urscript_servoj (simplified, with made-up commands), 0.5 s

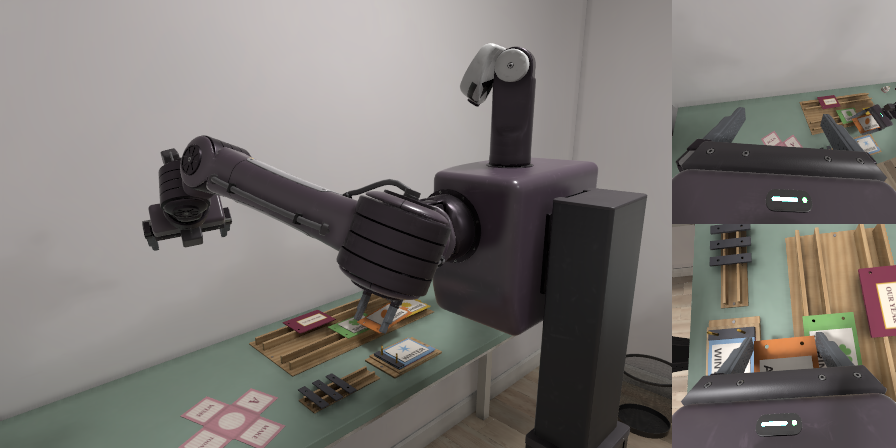R joints 66 42 -84 102 -55 0 -128, 449 -20 68, 0 56 -83, 100 0 0, 90. L joints 71 132 -55 120 -38 37 -82, 400 471 420, 78 -29 -56, -30 -95 8, 110. Torso joints 792. Base. Camera -410 780 648, 76 -61 -25, -63 -77 -3
right: servoj([1.1456, 0.7396, -1.4661, 1.7718, -0.9535, 0.0063, -2.2306])
right: rq_move(47)
left: servoj([1.2321, 2.3027, -0.9645, 2.0942, -0.6675, 0.6386, -1.4391])
left: rq_move(0)
set_torso([0.792])
set_base([0.000, 0.000, 0.0000])

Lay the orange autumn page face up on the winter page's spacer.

right: servoj([1.0848, 0.7294, -1.4974, 2.0492, -0.9868, -0.2411, -2.0285])
right: rq_move(56)
left: servoj([1.2297, 2.3001, -0.9596, 2.0929, -0.6694, 0.6380, -1.4370])
set_torso([0.791])
set_base([0.000, 0.000, 0.0002])
